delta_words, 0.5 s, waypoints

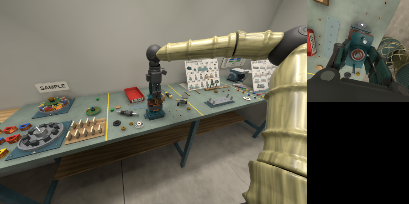R 9 308 567, 1 100 0, 32 -1 -95, 47. Base. Head -15 33. Camera 478, 0 54 84, 100 0 0

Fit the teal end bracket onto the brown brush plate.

R left 1 down 11 tipaway 1 tipleft 1 close 8 B500500500 E499500
